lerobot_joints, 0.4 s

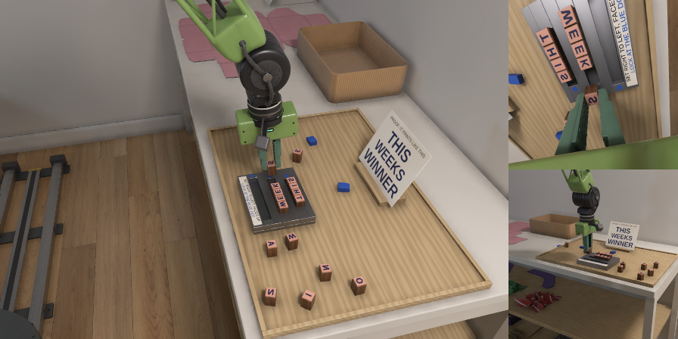R joints -2 42 104 1 29 93, 878 33 54, 10 1 -100, -100 2 -10, 17. Torso joints 607. Camera 725 -653 651, 13 75 -65, 98 -17 -1
{"j1.pos": -2.2, "j2.pos": 42.1, "j3.pos": 103.6, "j4.pos": 0.9, "j5.pos": 28.8, "j6.pos": 92.6, "grip.pos": 16, "t1.pos": 607.2}

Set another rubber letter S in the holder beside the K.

{"j1.pos": -0.8, "j2.pos": 42.3, "j3.pos": 104.6, "j4.pos": 0.8, "j5.pos": 26.7, "j6.pos": 86.8, "grip.pos": 11, "t1.pos": 607.2}
